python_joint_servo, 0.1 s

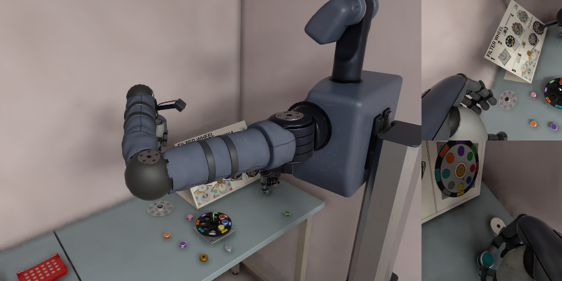R joints 7 12 -24 85 -22 -94 101, 451 -272 21, 0 0 -100, 20 -98 0, 10, tips 15 28 124, 16 63 125, 6 44 72, -10 40 63, -21 40 57. L joints 86 74 -75 111 101 -65 -14, 490 280 431, 0 0 -100, -64 77 0, 42, tips 15 -18 125, 21 -75 125, 4 -75 125, -12 -76 122, -27 -78 109. Torso joints 921. Camera -285 844 891, 63 -65 -42, -72 -69 -3
right.servo_j([0.128, 0.213, -0.427, 1.487, -0.387, -1.648, 1.762])
right.gripper.move(0.010)
right.move_thumb(0.015, 0.028, 0.124)
right.move_index(0.016, 0.063, 0.125)
right.move_middle(0.006, 0.044, 0.072)
right.move_ring(-0.010, 0.040, 0.063)
right.move_little(-0.021, 0.040, 0.057)
left.servo_j([1.499, 1.294, -1.310, 1.939, 1.771, -1.129, -0.248])
left.gripper.move(0.042)
left.move_thumb(0.015, -0.018, 0.125)
left.move_index(0.021, -0.075, 0.125)
left.move_middle(0.004, -0.075, 0.125)
left.move_ring(-0.012, -0.076, 0.122)
left.move_little(-0.027, -0.078, 0.109)
torso.move(0.921)

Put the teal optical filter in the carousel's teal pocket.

right.servo_j([0.133, 0.186, -0.480, 1.554, -0.410, -1.708, 1.728])
right.gripper.move(0.000)
right.move_thumb(0.016, 0.039, 0.121)
right.move_index(0.017, 0.054, 0.122)
right.move_middle(0.006, 0.044, 0.069)
right.move_ring(-0.010, 0.041, 0.060)
right.move_little(-0.020, 0.041, 0.055)
left.servo_j([1.498, 1.295, -1.310, 1.939, 1.772, -1.128, -0.250])
left.move_thumb(0.015, -0.018, 0.124)
left.move_index(0.021, -0.076, 0.125)
